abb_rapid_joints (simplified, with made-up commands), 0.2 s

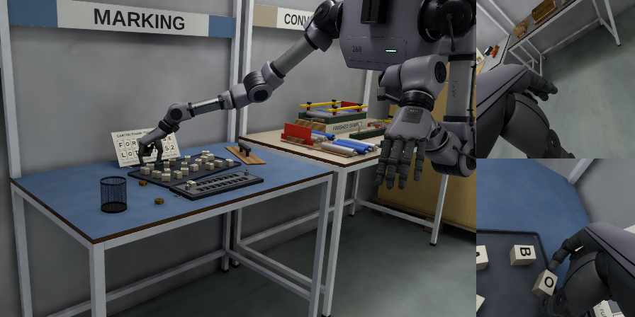R joints 22 38 43 41 -37 -8, 487 -668 36, 0 -1 -100, 92 -39 0, 20, tips 15 22 124, 23 71 125, 5 44 74, -11 40 66, -27 37 59. L joints -4 7 139 -9 -101 23, 380 331 260, 1 0 -100, -91 -42 -1, 96, tips 15 12 123, 26 -105 124, 5 -106 125, -16 -106 122, -40 -102 103. Torso joints 509. Base. Camera 1109 854 501, -54 -80 -26, -83 55 5
T_ROB_R: MoveAbsJ [21.9,37.9,42.9,40.9,-36.7,-8.1], v10, fine, tool0;
T_ROB_R: g_MoveTo 20.4;
T_ROB_R: Set_thumb [15.2,21.8,124.1];
T_ROB_R: Set_index [22.6,70.6,125.5];
T_ROB_R: Set_middle [5.0,43.6,74.1];
T_ROB_R: Set_ring [-11.3,40.1,66.1];
T_ROB_R: Set_little [-27.0,37.5,59.1];
T_ROB_L: MoveAbsJ [-4.3,7.1,139.2,-9.5,-101.0,23.0], v10, fine, tool0;
T_ROB_L: g_MoveTo 96.0;
T_ROB_L: Set_thumb [15.0,12.0,123.1];
T_ROB_L: Set_index [25.9,-105.4,124.4];
T_ROB_L: Set_middle [5.0,-106.2,125.3];
T_ROB_L: Set_ring [-16.1,-106.3,121.7];
T_ROB_L: Set_little [-39.7,-102.0,103.2];
Set_torso [509.5];
Set_base [0.0,0.0,0.0];

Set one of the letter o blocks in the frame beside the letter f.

T_ROB_R: MoveAbsJ [22.8,37.5,41.1,41.5,-36.0,-9.4], v40, fine, tool0;
T_ROB_R: g_MoveTo 13.7;
T_ROB_R: Set_thumb [15.2,26.6,124.1];
T_ROB_R: Set_index [22.6,66.7,125.5];
T_ROB_R: Set_middle [5.0,43.4,74.6];
T_ROB_R: Set_ring [-11.4,40.6,66.0];
T_ROB_R: Set_little [-27.3,37.5,58.8];
T_ROB_L: Set_thumb [15.0,11.9,123.1];
Set_base [0.1,-0.1,0.0];
